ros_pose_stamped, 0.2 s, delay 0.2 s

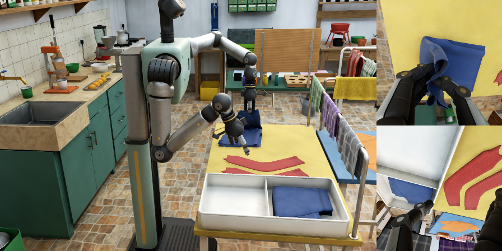R 422 -284 193, 42 2 -91, -33 94 -13, 106, tips 0 -21 144, 23 103 128, 0 103 129, -23 104 128. L 442 348 127, 0 -14 -99, 0 -99 14, 0, tips 0 -8 136, 23 -15 147, 0 -20 152, -23 -16 147. Base. Camera 425 -1673 869, -16 91 -37, 99 16 -4
right_pose: {position: {x: 0.4224, y: -0.2841, z: 0.1935}, orientation: {x: -0.177, y: 0.961, z: -0.030, w: 0.212}}
right_gripper: {position: 0.1060}
right_thumb: {thumb_x: 0.0000, thumb_y: -0.0211, thumb_z: 0.1436}
right_index: {index_x: 0.0230, index_y: 0.1032, index_z: 0.1281}
right_middle: {middle_x: 0.0000, middle_y: 0.1027, middle_z: 0.1291}
right_ring: {ring_x: -0.0230, ring_y: 0.1037, ring_z: 0.1282}
left_pose: {position: {x: 0.4424, y: 0.3484, z: 0.1272}, orientation: {x: 0.998, y: 0.000, z: 0.001, w: 0.068}}
left_gripper: {position: 0.0000}
left_thumb: {thumb_x: 0.0000, thumb_y: -0.0078, thumb_z: 0.1364}
left_index: {index_x: 0.0230, index_y: -0.0154, index_z: 0.1469}
left_middle: {middle_x: 0.0000, middle_y: -0.0203, middle_z: 0.1520}
left_ring: {ring_x: -0.0230, ring_y: -0.0155, ring_z: 0.1469}
base: {forward: 0.0000, left: 0.0000, turn_left: 0.000}

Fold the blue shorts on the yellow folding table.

right_pose: {position: {x: 0.4224, y: -0.2850, z: 0.1932}, orientation: {x: -0.177, y: 0.961, z: -0.030, w: 0.212}}
right_gripper: {position: 0.1062}
right_thumb: {thumb_x: 0.0000, thumb_y: -0.0216, thumb_z: 0.1442}
right_index: {index_x: 0.0230, index_y: 0.1024, index_z: 0.1288}
right_middle: {middle_x: 0.0000, middle_y: 0.1052, middle_z: 0.1266}
right_ring: {ring_x: -0.0230, ring_y: 0.1033, ring_z: 0.1287}
left_pose: {position: {x: 0.4425, y: 0.3479, z: 0.1275}, orientation: {x: 0.998, y: 0.001, z: 0.001, w: 0.068}}
left_thumb: {thumb_x: 0.0000, thumb_y: -0.0221, thumb_z: 0.1253}
left_index: {index_x: 0.0230, index_y: -0.0148, index_z: 0.1468}
left_middle: {middle_x: 0.0000, middle_y: 0.0159, middle_z: 0.1357}
left_ring: {ring_x: -0.0230, ring_y: -0.0149, ring_z: 0.1467}
base: {forward: 0.0010, left: -0.0809, turn_left: 0.002}
